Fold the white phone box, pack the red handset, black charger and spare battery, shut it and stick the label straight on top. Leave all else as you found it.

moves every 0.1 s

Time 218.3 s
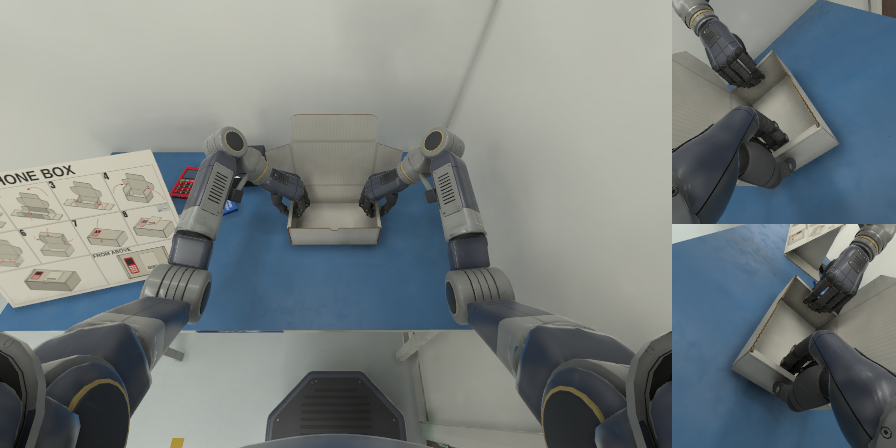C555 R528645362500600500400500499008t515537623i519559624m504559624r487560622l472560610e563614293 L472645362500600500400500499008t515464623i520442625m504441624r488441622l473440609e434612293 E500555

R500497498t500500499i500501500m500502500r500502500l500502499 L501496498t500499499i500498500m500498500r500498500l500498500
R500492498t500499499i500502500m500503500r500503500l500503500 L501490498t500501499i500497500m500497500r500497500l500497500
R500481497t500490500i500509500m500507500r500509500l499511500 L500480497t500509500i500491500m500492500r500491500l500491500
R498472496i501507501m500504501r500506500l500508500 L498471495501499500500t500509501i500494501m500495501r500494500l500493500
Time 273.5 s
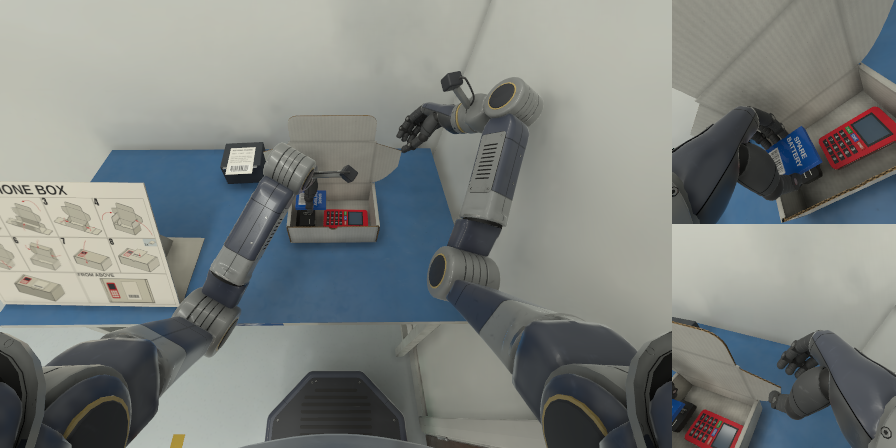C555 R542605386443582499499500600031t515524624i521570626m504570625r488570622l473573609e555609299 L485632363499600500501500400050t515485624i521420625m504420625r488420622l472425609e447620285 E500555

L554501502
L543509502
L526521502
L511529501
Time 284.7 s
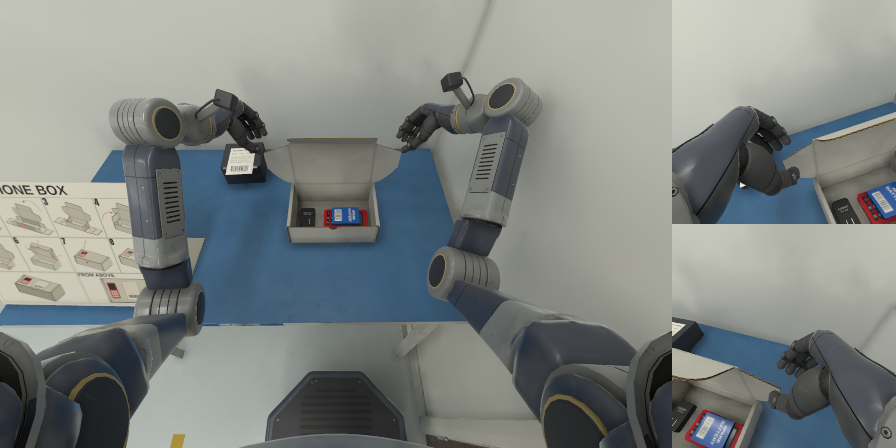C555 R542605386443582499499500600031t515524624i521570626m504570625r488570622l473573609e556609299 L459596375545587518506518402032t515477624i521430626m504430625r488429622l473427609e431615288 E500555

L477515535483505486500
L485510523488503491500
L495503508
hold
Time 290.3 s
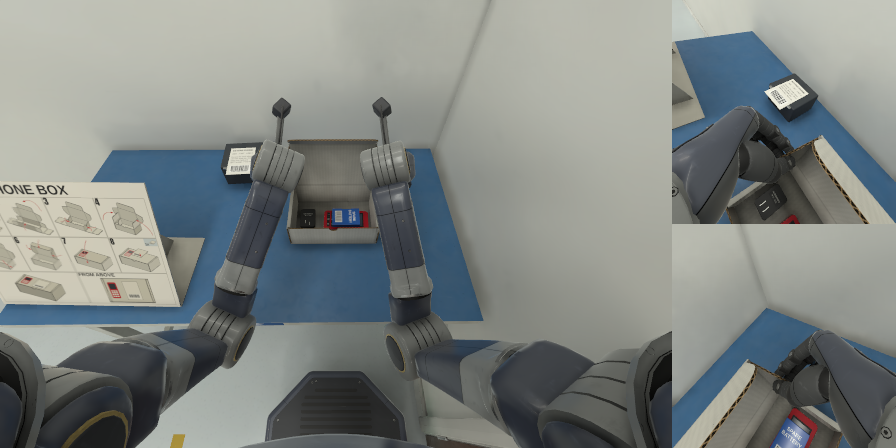C555 R527615374464571560593520531000t515539624i520553626m504553624r487552622l473550609e537623276 L471615373534572561594479473000t515461624i521448626m504447624r488448621l473451609e453623280 E500555

R491503494504514505500 L509503494505485495500
R492506491507511505500 L508505491507489496500
R494511485511506503500 L505510485511494498500
R497516481515502501500 L503515481516499499500
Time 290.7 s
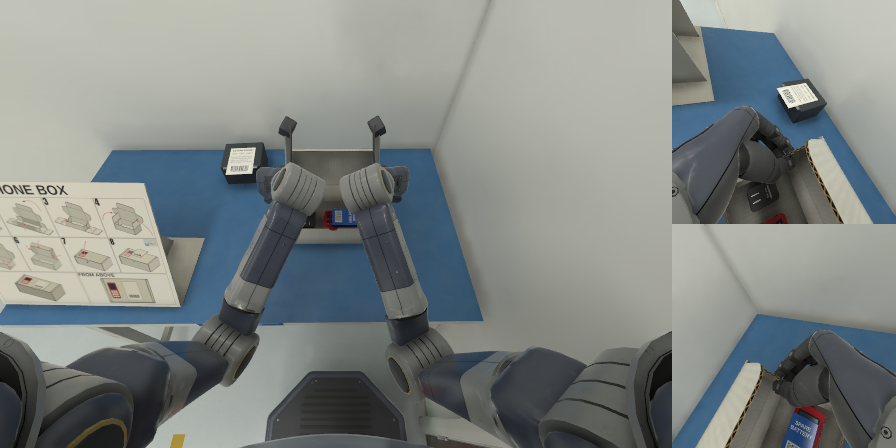C555 R526617370471563572596522520000t515539624i520553626m504553625r487552622l473550609e537626269 L473617369526563573596478484000t515461624i521448625m504447624r488448621l473451609e454626274 E500555

R498519480517499501500 L502518480518502499500
R499520482517496500500 L501520481517503500500
R500521485517494498500 L500521484517505502500
R501521488515493498500 L500520487515507503500
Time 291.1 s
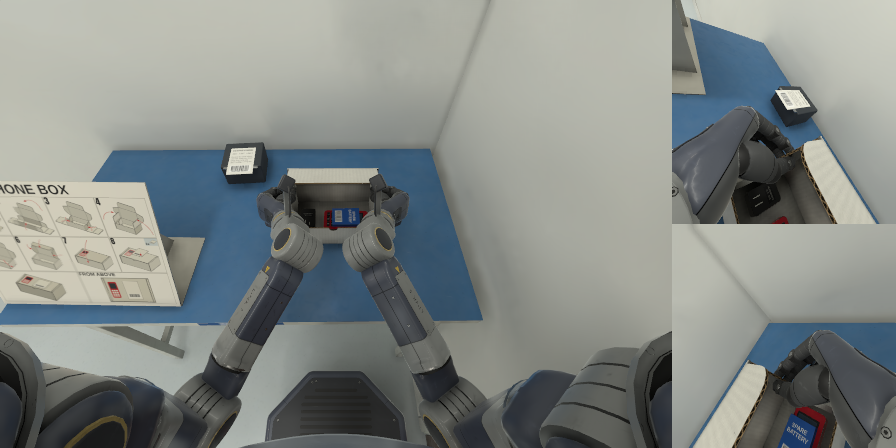C555 R526623363469542585595514528000t515539624i520553626m504553625r487553622l473550609e550632251 L473623363528542586596485476000t515461624i521448625m504447624r488447622l473451609e449632251 E500555

R499515493508495499500 L501514492509505502500
hold
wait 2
Rt502514495i500492496m501498499r500497499
Rt500505499i500497499m500499500r500499500
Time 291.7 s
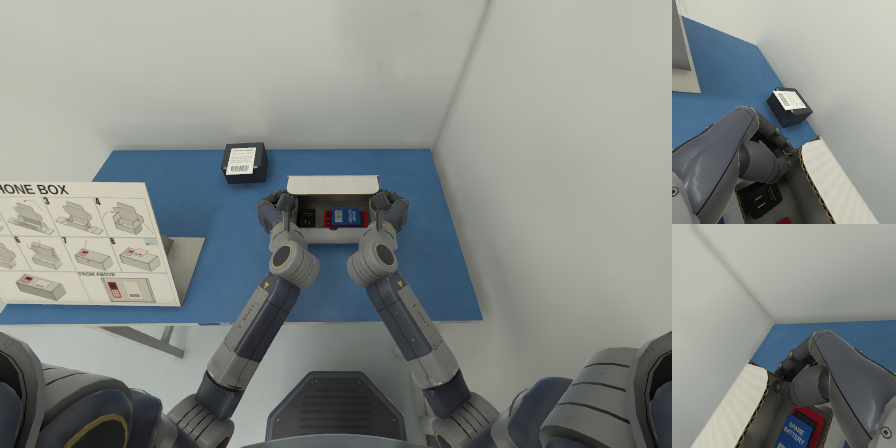C555 R527626362466535587594511532000t515539624i520553626m504554625r487553622l473550609e555632245 L472626361530535589595490471000t515461624i521447626m504447625r488447622l473451609e448632244 E500555

Rt500499500i500501500m500501500r500501500l500501500
Rt500498500i500502500m499502500r500502500l500503500
Rt500497500i500503500m500504500r500504500l500504500
R499502500500499500500t500497500i499503500r500504500l500504500
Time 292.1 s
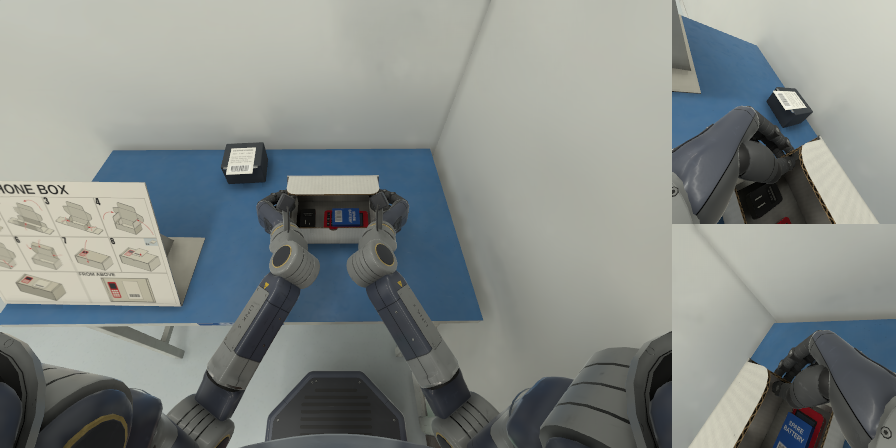C555 R526626362466536587594511532004t515537625i520556626m503556625r487555623l473553609e555632245 L472626361530535589595490471000t515461624i521448626m504447624r488447622l473451609e448632244 E500555

Rm500503500
hold
Rt500498500i500504500m500503500r500504499l500504500
Rt500496500i501507499m500505500r500507499l498510500
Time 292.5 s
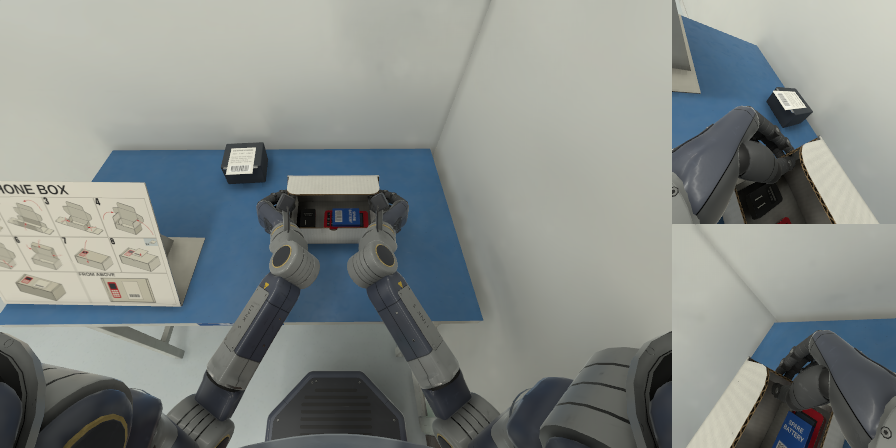C555 R526627361465536587594511533009t515535625i519558626m503559625r487558623l473555609e555632245 L472626361530535589595490471000t515461624i521448626m504447624r488447622l473451609e448632244 E500555

Rr500506499l499510500
Ri501503499m500502500r500503500l500507500
Ri501500500
hold
R501499498
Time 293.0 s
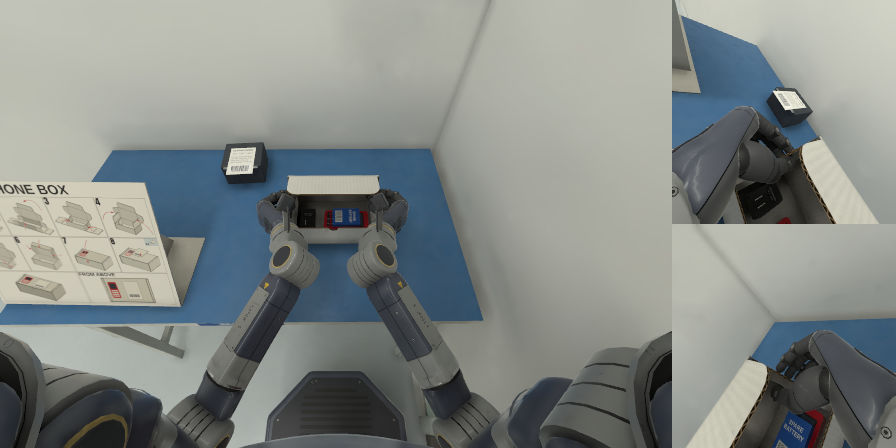C555 R526627361465536587594511533018t515531625i521564625m504563625r487564622l473566609e555632245 L472626360531535589595490471000t515461624i521448626m504447624r488447622l473451609e448632243 E500555

R505495487
R510491474t500498499i500501500m500501500r500501500l500501500
R512488469499499499500
R512488470499497497500t500496500i500503500m500504500r500503500l500504500
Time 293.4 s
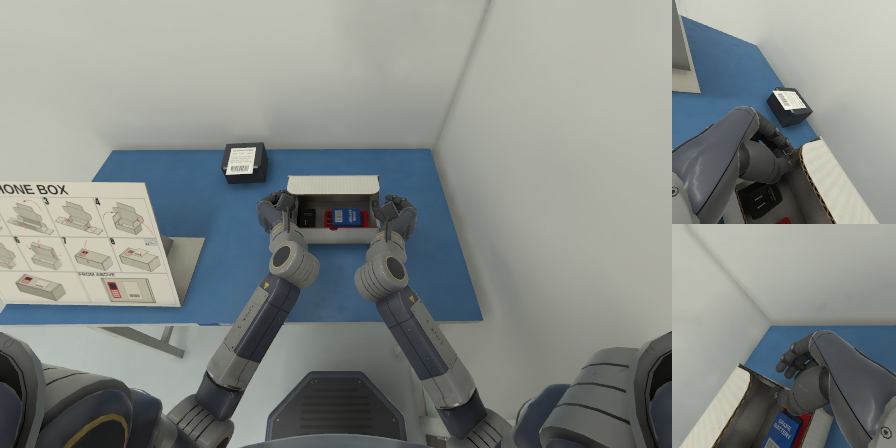C555 R529624354465536586594511533019t515530624i521564625m504564625r487565622l473566609e560632238 L473626360531535589595490471000t515461624i521448625m504447624r488447622l473451609e448632243 E500555

R514488472497491493500t500492500i500507500m500508500r500507500l500508500
R516488473494486488500t500495500i500505500m500505500r500505500l500505500
R515486476492483485500t500489500i500511500m501511500r500511500l500511500
R512484480492482484500t500496500i500503500m501503500r501504500l500503500
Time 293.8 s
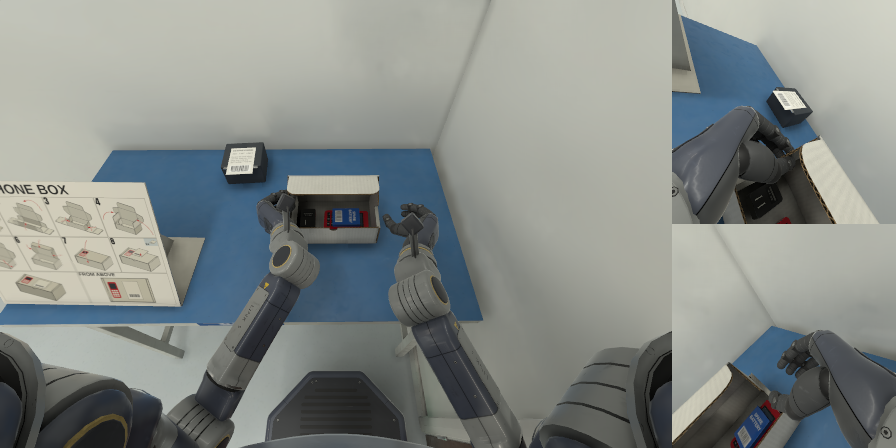C555 R535618341457550575587500550034t515523624i521571625m504571625r487572622l473574610e568628227 L472626361531535589595490471000t515461624i521448626m504447624r488447622l473451609e448632244 E500555

R504481487493482483500t500490500i500509500m500510500r501510500l500509500
R496478493493482483500i500506500m500506500l500506500
R488474500492482483500r500505500
R483473506492481483500
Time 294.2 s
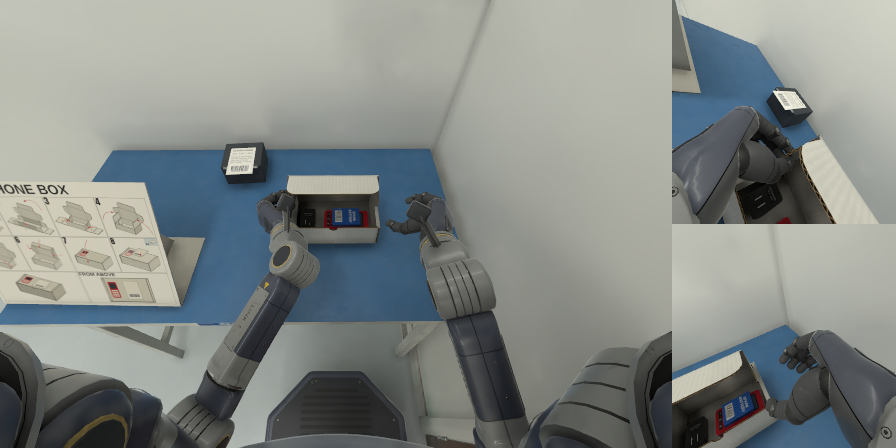C555 R534610337453568556568487572052t514513624i521580625m504580625r488581622l473583610e562631234 L472626361530535589595490471000t515461624i521448626m504447624r488447622l473451609e448632244 E500555

R480475509492481483500
R478479511492481483500
R476486514492481483500
R474492517492481483500
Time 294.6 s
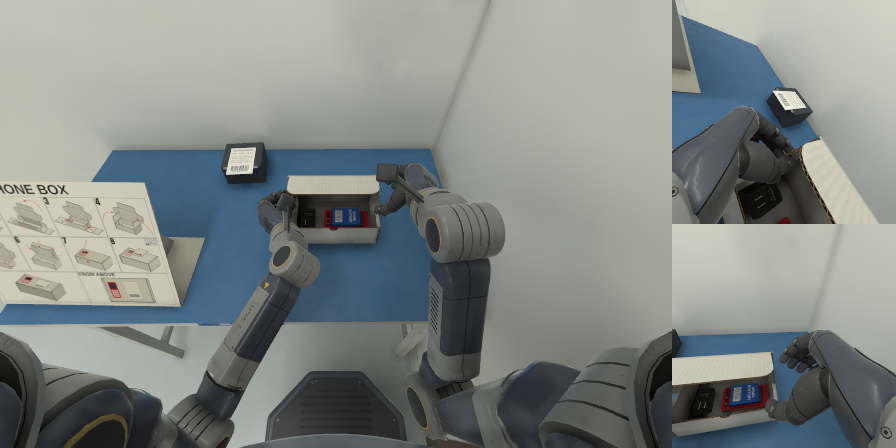C555 R525601341460585534540483590053t514513624i521581625m504581625r488581622l473583610e543630260 L473626361530535589595490471000t515461624i521448625m504447624r488447622l473451609e448632244 E500555

R473497519492482484500e471483541
R473500520492482484500
R472501520493481483500
R472502520493482484500
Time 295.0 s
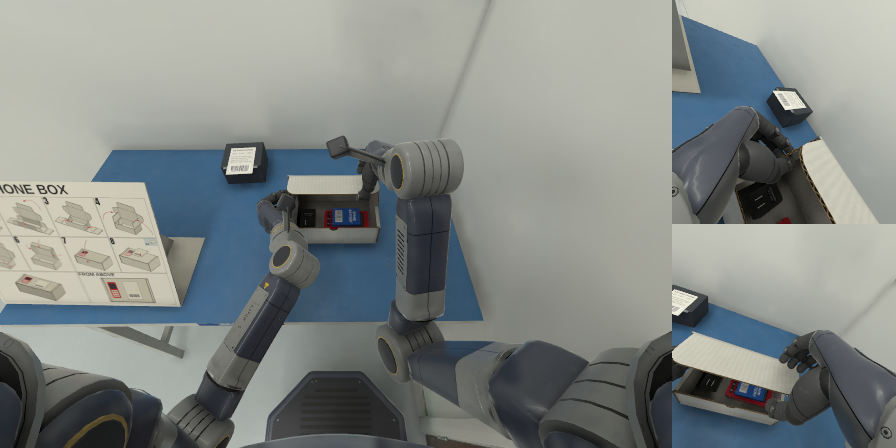C555 R513601349477596514509488599053t514513624i521581625m504581625r488581622l473583610e532621277 L473626360530535589595490471000t515461624i521448625m504447624r488447622l473451609e448632243 E500555

R471502520493482484500
R472503519492483485500
R479507516492486488500
R486513511492490491500
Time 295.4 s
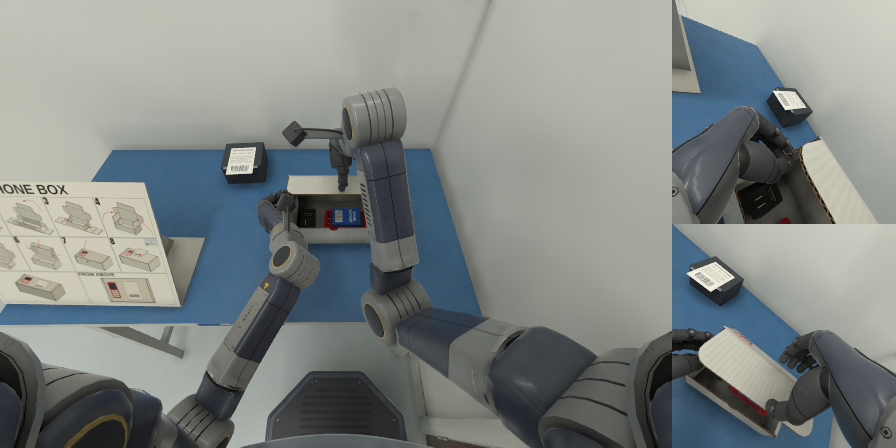C555 R502604357497600498483502599053t514513624i521581625m504581625r488581622l473583610e527612288 L473626360531535589595490471000t515461624i521448625m504447624r488447622l473451609e448632243 E500555

R492518507491495494500 Li500510496r500505498
R497519504491499496500
R500513501495500498500
Rt501501500
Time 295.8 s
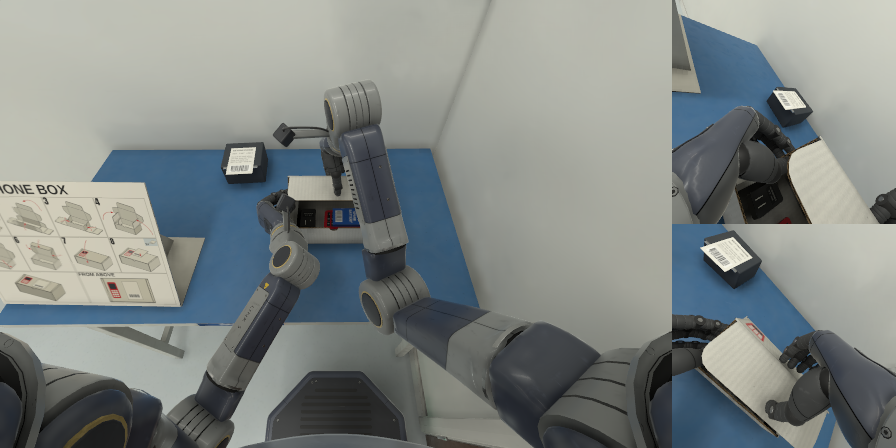C555 R500611359505599486479515597055t514511624i521581625m504581625r488581622l473583610e526610290 L473626360531535588595490471000t515461624i522448626m504447624r487447622l473451609e448632243 E500555

hold
hold
Rt501502500 Lt501491497i499505498m500502499r500502499
Rt501503501 Lt499500500i500501500m500501500r500501500
Lt500501500i500498500m500498500r500498500l500498500
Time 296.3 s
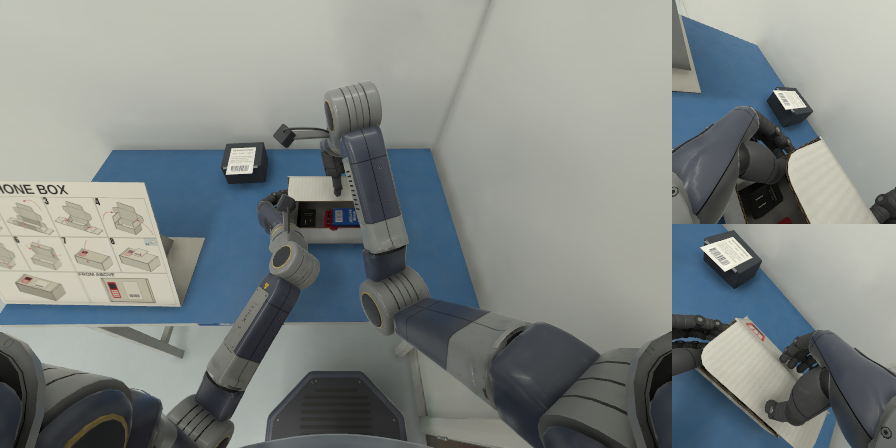C555 R500611359505599486479514597054t515512624i521581625m504581625r488581622l473583610e526610290 L473626360531535588595489471000t515462625i522447626m504447625r487447622l473451609e448632243 E500555

Lt500502500i500497500m500497500r500497500l500497500
Lt500502500i500497500m500496500r500496500l500496500
Ri500499501 Li500498500
Lt500501500
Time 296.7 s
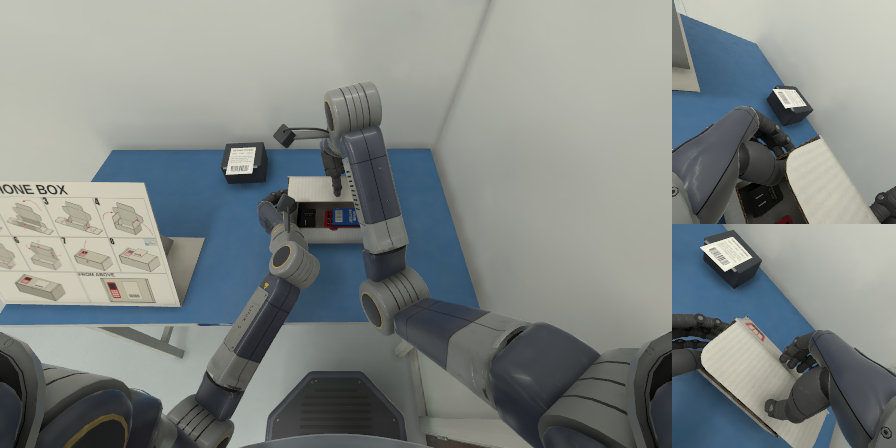C555 R500611359505599486479515597054t515512625i521581626m504581625r488581622l473583610e526610290 L473627360531536588595489471007t515465625i522443626m504442625r487443622l473447609e448632243 E500555

Lm500501500
Lt500504499i500494499m500497500r500494500l500492500
Rt500502499 Li499493499
Ri500499499 Lt500503500i499495500m500496501l500491500
Li499499500r500499500
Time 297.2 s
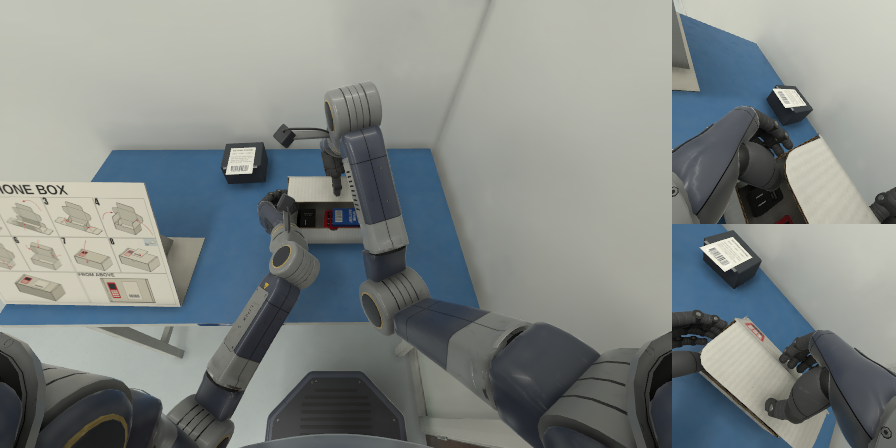C555 R500611359505599486479514597053t515513625i521581626m504581625r488581622l473583610e526610290 L473627360531536588595489471014t515468624i522438625m504440625r487438622l473440609e448632243 E500555

Lt500504500i500497500m500495500r501496500l499493500
Ri500498500 Li500497500
Rt500501500
Ll500499500
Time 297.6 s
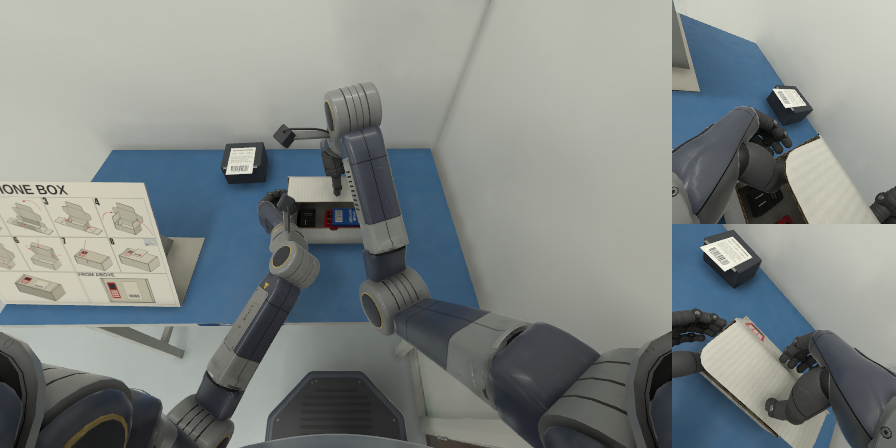C555 R500611358505599486479515597052t515514624i521581625m504581625r488581622l473583610e526610290 L473627360531536588595489471022t515471624i521435625m504435625r488434622l472432609e448632243 E500555

L498498493500501499500
L494495484500503499500
Rt499500500 L491493478500505498500
Ri499499500 L491494478500505498500
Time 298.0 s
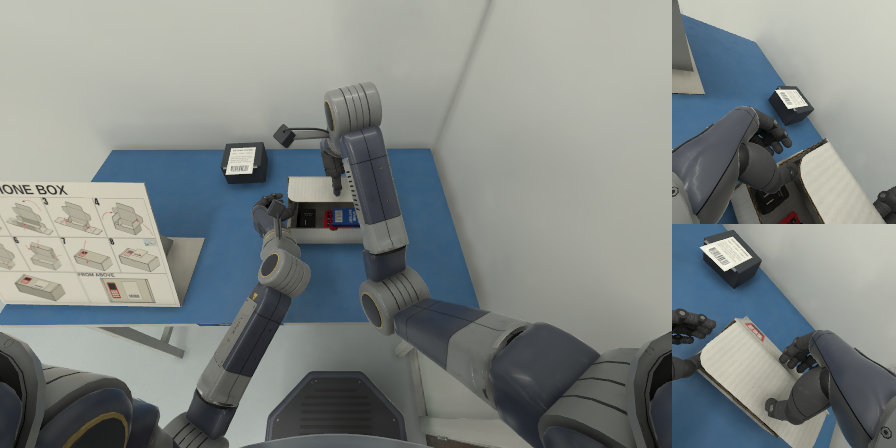C555 R500611358505599486479515597052t515513624i521581625m504581625r488581622l473583610e526610290 L471625356534536587594488468022t515472624i521435625m504435625r488434622l472432609e447631235 E500555

R501502498501500501500t499499500i499500500m500501500r500501500l500501500 L491502484499506497500
R501503497502500501500 L491514492498507497500
R501504496503500501500t500498500i500501500m500502500r500502500l500501500 L491521497497507496500
R501505495504500501500t500497500m500501500 L491523499497507496500
